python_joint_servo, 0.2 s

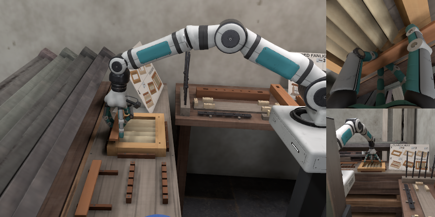R joints 12 57 57 1 61 -13, 769 -145 878, 8 0 -100, 100 1 8, 28, tips 0 -25 146, 89 -29 145, 12 17 145, -12 17 145, -99 -33 141. Torso joints 640. Camera 619 901 1446, -3 -90 -43, -100 2 4
arm.servo_j([0.210, 1.003, 1.000, 0.024, 1.059, -0.228])
arm.gripper.move(0.028)
arm.move_thumb(0.000, -0.025, 0.146)
arm.move_index(0.089, -0.029, 0.145)
arm.move_middle(0.012, 0.017, 0.145)
arm.move_ring(-0.012, 0.017, 0.145)
arm.move_little(-0.099, -0.033, 0.141)
torso.move(0.640)

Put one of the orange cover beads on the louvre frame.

arm.gripper.move(0.013)
arm.move_thumb(0.000, -0.002, 0.133)
arm.move_middle(0.015, 0.000, 0.139)
arm.move_ring(-0.016, 0.001, 0.139)
